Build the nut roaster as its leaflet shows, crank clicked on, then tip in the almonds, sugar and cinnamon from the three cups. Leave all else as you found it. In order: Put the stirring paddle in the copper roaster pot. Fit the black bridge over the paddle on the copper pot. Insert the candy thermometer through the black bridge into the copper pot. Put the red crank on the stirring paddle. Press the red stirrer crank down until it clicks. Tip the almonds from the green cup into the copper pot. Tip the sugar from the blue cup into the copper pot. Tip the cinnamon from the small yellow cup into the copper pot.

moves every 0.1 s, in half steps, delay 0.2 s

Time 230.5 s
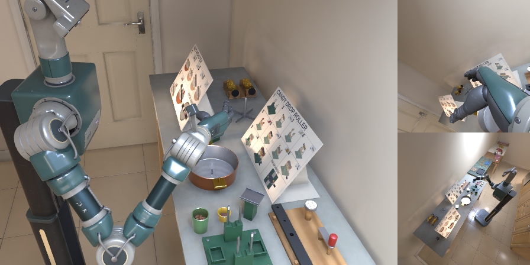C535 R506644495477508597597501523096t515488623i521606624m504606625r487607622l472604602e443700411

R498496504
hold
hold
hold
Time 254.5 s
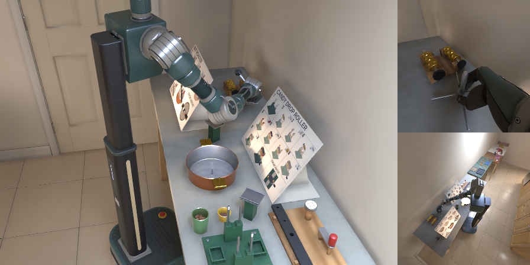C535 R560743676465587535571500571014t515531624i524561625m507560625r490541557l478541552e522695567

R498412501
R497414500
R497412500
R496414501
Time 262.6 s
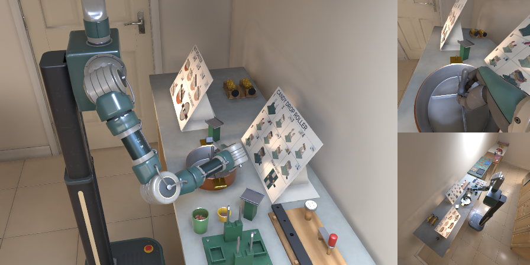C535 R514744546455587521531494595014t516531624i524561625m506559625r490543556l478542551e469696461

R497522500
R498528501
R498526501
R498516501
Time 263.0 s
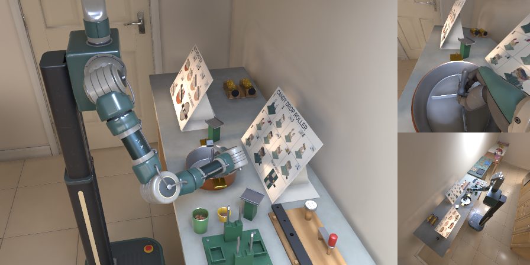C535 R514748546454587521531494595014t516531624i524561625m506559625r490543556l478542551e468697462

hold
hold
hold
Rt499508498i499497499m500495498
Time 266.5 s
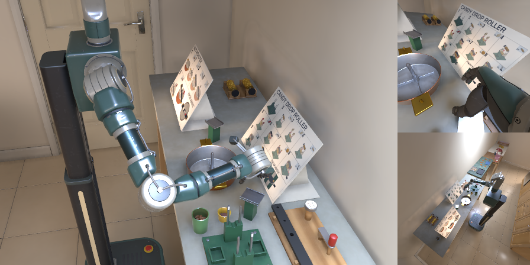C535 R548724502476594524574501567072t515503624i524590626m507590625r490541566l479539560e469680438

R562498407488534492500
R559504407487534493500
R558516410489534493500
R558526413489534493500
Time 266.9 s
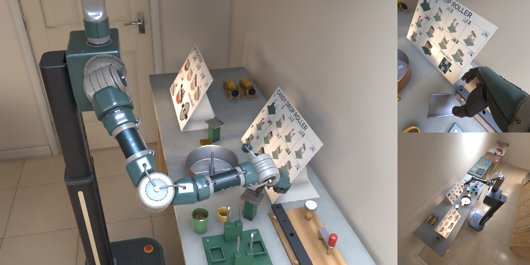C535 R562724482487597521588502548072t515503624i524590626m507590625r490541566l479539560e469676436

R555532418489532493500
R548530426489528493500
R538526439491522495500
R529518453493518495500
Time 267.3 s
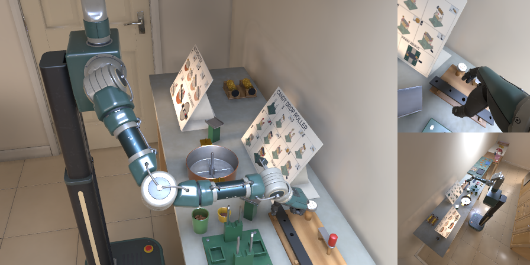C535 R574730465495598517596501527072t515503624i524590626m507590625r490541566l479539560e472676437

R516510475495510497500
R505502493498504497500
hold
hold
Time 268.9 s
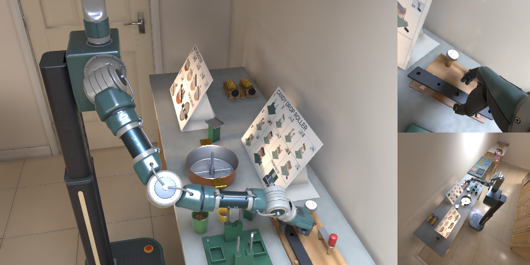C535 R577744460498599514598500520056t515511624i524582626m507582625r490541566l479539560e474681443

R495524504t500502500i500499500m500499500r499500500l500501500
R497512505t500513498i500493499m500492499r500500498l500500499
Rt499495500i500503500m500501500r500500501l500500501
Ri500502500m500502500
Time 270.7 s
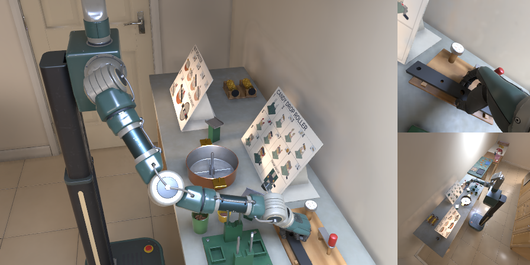C535 R577750461498599514598500520033t515521624i524569626m507569626r490540566l479539559e474683446

Rt502528493i499488497m499490496r500500497l501500497
Rt502528492i498487497m499488496
Ri498486496m500487495r500500497l501501497
R498496501t502527492i498485496m500486495r500500497
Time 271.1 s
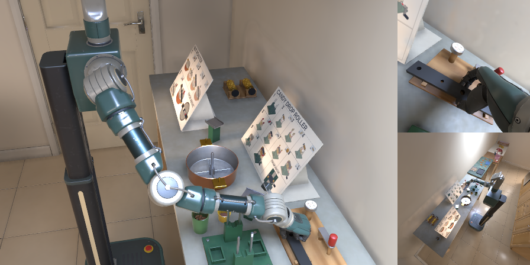C535 R577750461498599514598500520030t515523624i524569625m506569625r490540563l479539557e474683446

R498490501l500500498
R498480501r500500497l500500498e503490490
R497466502e499484483
R497456502t503528491r500501497l500501498
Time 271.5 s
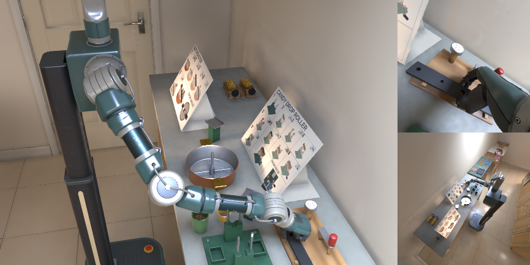C535 R577749461498599514598500520030t515523624i523568625m507568625r490540560l479540554e474682445

R497450502
R497454502
R498468501r499501498l500501499
hold
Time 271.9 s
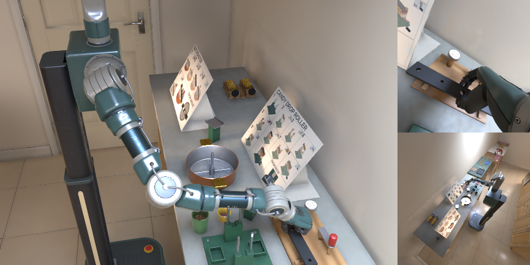C535 R577740461498599513598499520030t515523624i523568625m507569625r491541558l479541552e473679441

hold
hold
Rr500501499l500500499
R487476513
R473442534
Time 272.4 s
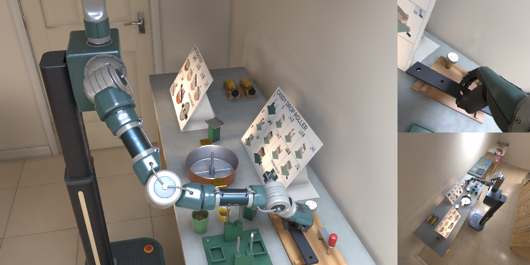C535 R577739461498599514598500520030t515523624i523568625m507569625r490542556l478541551e473678441

R457422555
R445430572
R437452584501502502500
R434470591
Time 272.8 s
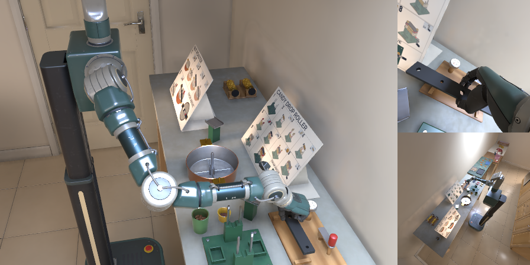C535 R571728468498599513598499520030t515523624i523568625m507569625r490543556l478541551e468676434

R431484593
R430490595
R428492596
R428492596501502502500
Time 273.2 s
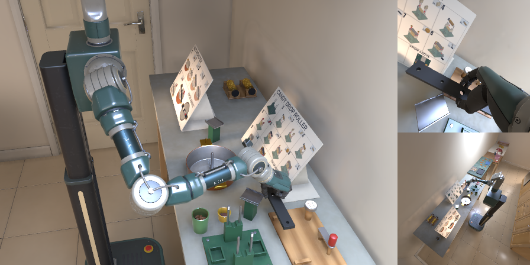C535 R558723486498599514598499519030t515523624i523568625m507569625r490543556l478541551e463678433

R428492596
R430492595
R430492595
R430492595
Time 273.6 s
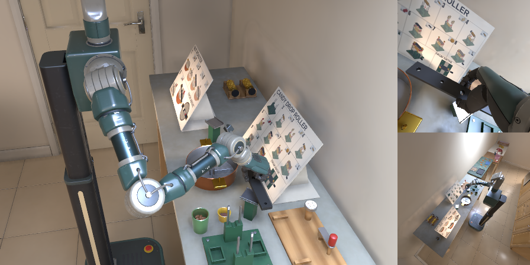C535 R544721505498599514598500517030t515523624i523568625m507569625r490543556l478541551e460685438

R430492595
R430492595498502501500t504528491m499487495r500501500
R430490595
R430490595
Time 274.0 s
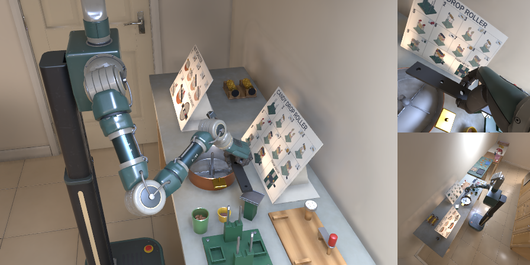C535 R530720524498599514598500517030t515523624i523568625m507569625r490543556l478541551e460693448

R435494585
R445500572501500502500
R462512551e495518535
R478526527e492508512
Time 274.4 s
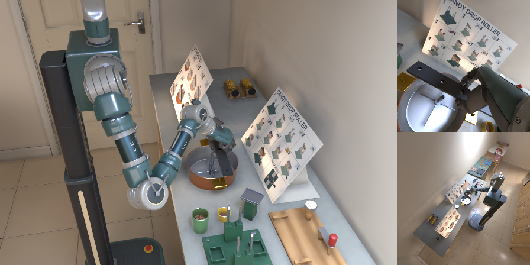C535 R517719542497599514599500516030t516523624i523568625m506568625r490543556l478541551e459701462

R493528508
hold
R497502500
hold
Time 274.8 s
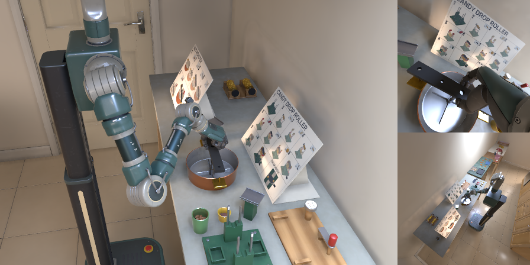C535 R514724546497599515599501516030t516523624i523568625m506568625r490543556l478541551e458703463

hold
R498504501502498499500
R497510500502496499500
R497514500
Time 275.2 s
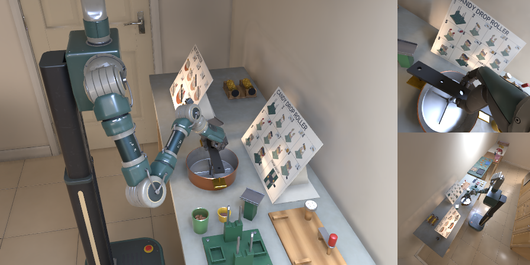C535 R514724546497599515599501516030t516523624i523568625m506568625r490543556l478541551e457702463

R497514500
R497512502
R497514502
R497518502
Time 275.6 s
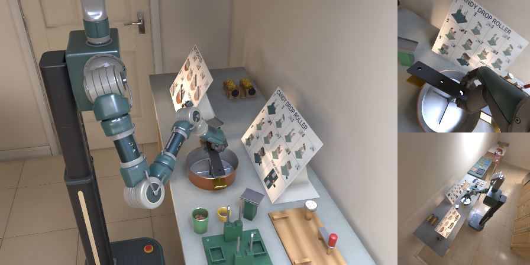C535 R514727546497599515598500518030t516523624i523568625m506568625r490543556l478541551e456702462

R498522501
R497524500
R498524501
R497526502
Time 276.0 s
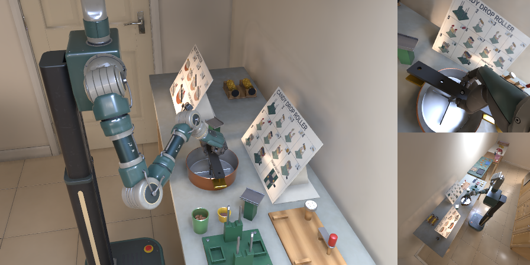C535 R514731546497599515598500518030t516523624i523568625m506568625r490543556l478541551e454703461

R497524502
R496518501
R498512501
hold
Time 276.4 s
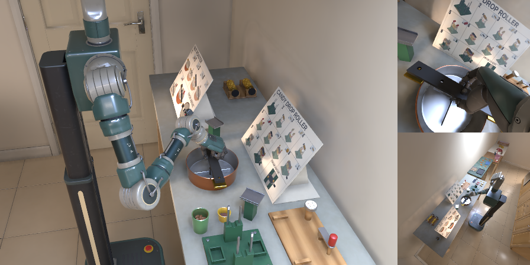C535 R513736546497599515598500518030t516523624i523568625m506568625r490543556l478541551e452703461

R498500501
Rt502528491
hold
hold
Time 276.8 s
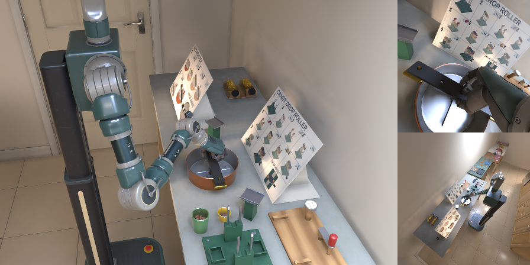C535 R514737546497599515598500518030t516523624i523568625m506568625r490543556l478541551e452703461

Rt501514497i499493498m500493498
Rt501500500i500500501m500499500
Rt500499500i500501500m500501500
Rt500499500i500502500m500502500
Rt500499500m500502500
Rt500498500i500503500m500503500
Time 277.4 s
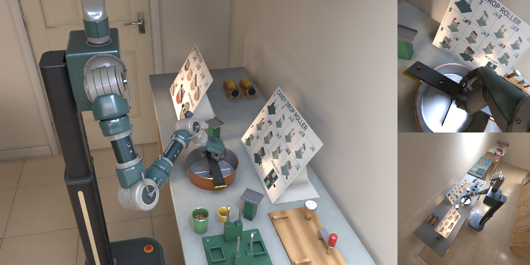C535 R514737546497599515598500518034t516521624i523570626m507570625r490543556l478541551e452703461

Rt500492500i500508500m500508500r500498504l500499503
Rt500492500i500510500m500510500r500499503
Rr500498507l501498506
Rr500500504l501499503
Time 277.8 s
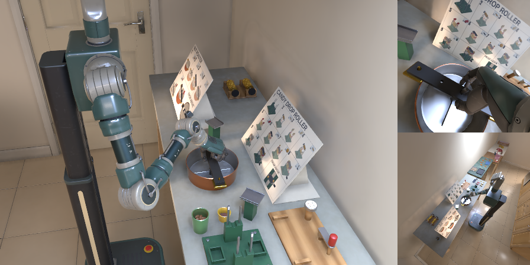C535 R514737546497599515598500518048t515515624i523577626m507577626r490542558l478541553e452703461

Rr500500504
Rr500500502l500500502
Rr500500502
Rr500500502
Rr500500502l501500502
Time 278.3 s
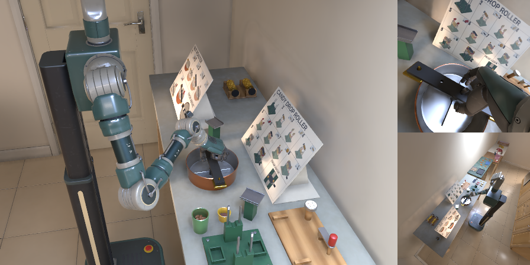C535 R514737546497599515598500518054t515512624i523581626m507581626r490541564l478539558e452703461

Rr500499501
Rr500499501
R498492501t500498500i500503500m500503500
R502454496t500492500i500509500m500508500
R509414485t500488500i500513500m500512500e535484490
R533406468499500498500
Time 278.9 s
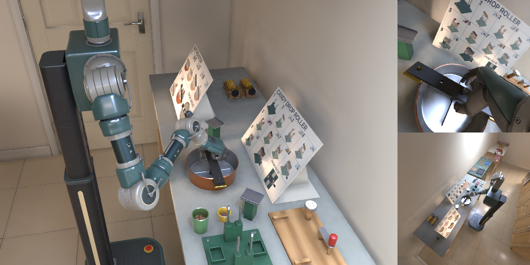C535 R514734546497599515598500518059t515510624i523584626m507584626r490541566l479539559e453703461

R559426453496500498500t500494500
R581450441494500499500
R590464436494500499500
R593468434496500498500
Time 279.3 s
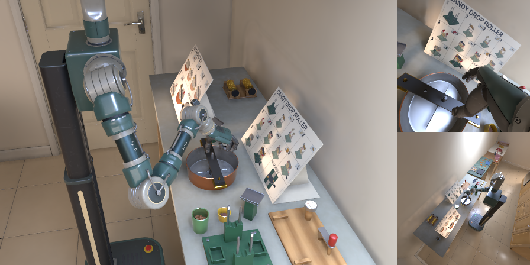C535 R524719537498599513598500518079t515500624i524594626m507594626r490540566l479539559e463697456

R593470434495500497500
R592470432495500497500
R593470434496500498500
R593470434496500498500
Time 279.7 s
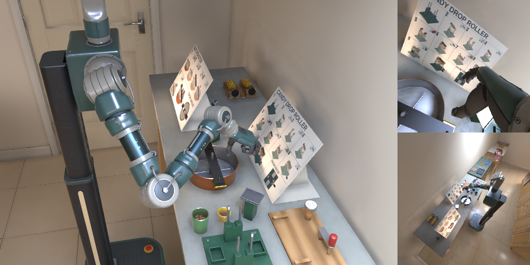C535 R544713523499600510598500518079t515499625i524594626m507594626r490540566l479539559e470690451

R591470435493500498500
R591470435
R590470433495500497500
R592472432495500497500
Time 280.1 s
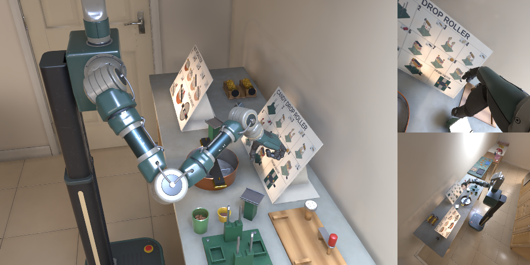C535 R563707509499600507598500518079t515499625i524594626m507594626r490540566l479539559e478682449

R590480433495502497500
R585512440496502498500
R574550446496500498500
R565572453496500498500
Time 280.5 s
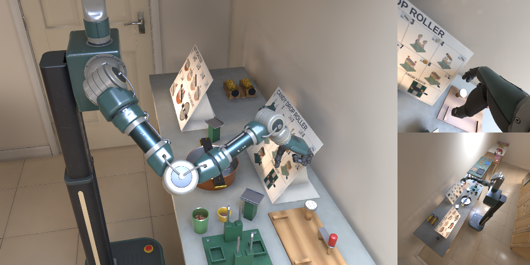C535 R582704495500600504598499518079t515499625i524594626m507594626r490540566l479539559e486676451

R559572458495500497500
R547562465
R534548475496500498500
R517528486
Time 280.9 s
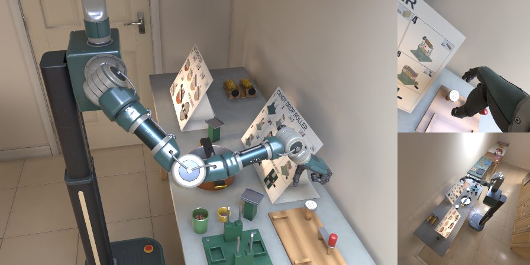C535 R595718486501600501598499518079t515499625i524594626m507594626r490540566l479539559e491676457

hold
hold
hold
hold
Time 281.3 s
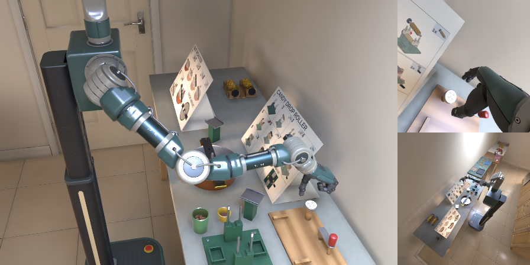C535 R597721484501600500598499518079t515499625i524594626m507594626r490540566l479539559e492675459

R495520504t500505500i500495500m500495500
R495542504502500499500t500510500i500490500
R494556502t500504500
R496552501500498497500t500504500i500496500m500495500
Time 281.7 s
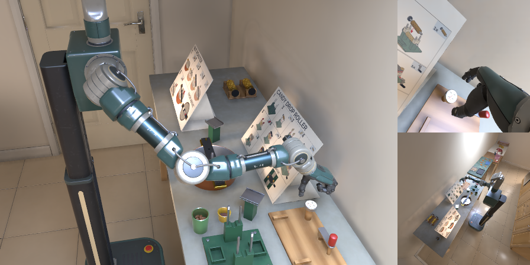C535 R597726484501600500598499518071t515504625i523590626m507590626r490540566l479539559e492677460

R494548502t499500500i500501500m500499500
R494542502t500505500i500499500m500497500r500500499
R497534502t500501500m500498500r500500501
R498524501t500501500i500499500m500498500r500499500
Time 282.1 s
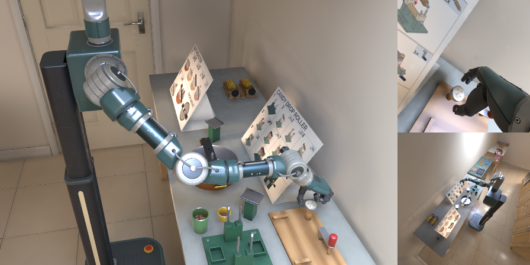C535 R597736484502600501598498519064t515507625i524586626m507587626r490540566l479539559e491679463

R497512502t500506500i500497500m500496499r500500499l500500499
Rt500502500i500499500m500499500r499500500l500500501
R496498501t500507500i500497500m500497500r500500499l500500499
Rt500498500i500501500m500501500r500500501l500500501
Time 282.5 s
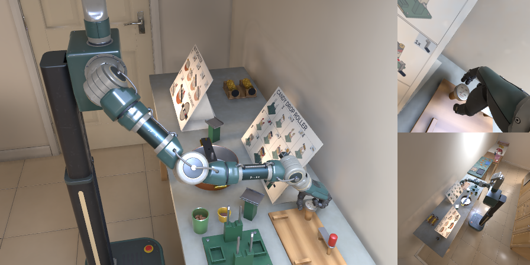C535 R597740484502600501598498519057t515512625i523583626m507584625r490540566l479539559e491680464

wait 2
Rt500502500i500497500m500497500
Rt500504500i500496500m500495500
Ri500495500
Rt500504500i500495500m500495500
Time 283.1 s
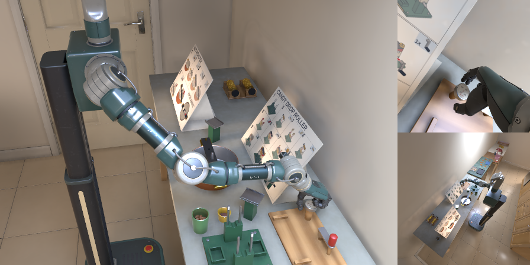C535 R597740484502600501598498519056t515511625i523582626m507583625r490540566l479539560e491680464

Rt500504500i500495500m500495500
Rt500504500i500495500m500495500
Rt500504500i500495500m500495500
Rt500504500i500494500m500495500
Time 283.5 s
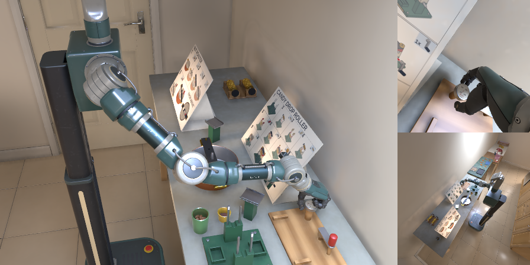C535 R597740484502600501598498519045t515516625i523576626m506576625r490540566l479539560e491680464

Rt500505500i500494500m500495500
Rt500502500i500499500m500499500
Rt500507499i500497499m500498499r500500499l500500499
Rt501512497i499495498m500496498r500500497l501500497
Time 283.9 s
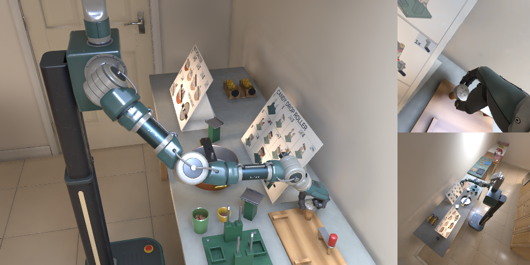C535 R597739484502600501598498519039t515518625i524572626m507572626r490540566l479539560e491680464

Rt501514497i499493498m500494498
Rr500500497
R497496502t501513498i499492499m499493499r500500497l501500498
R497490502l501500498
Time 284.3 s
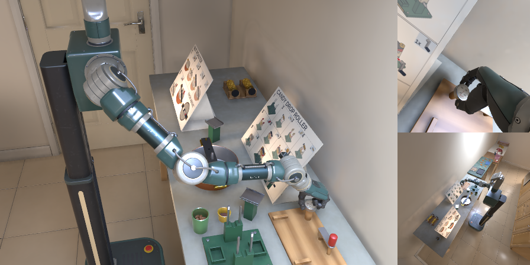C535 R597740484502600501598498519037t515520624i524572625m507572625r490540564l479539557e491680464

R497480502r500500497l500500498
R497464502m500494498r500500497l500500498
R497450502
R497442500t501514497r500501497l500501498e505480481
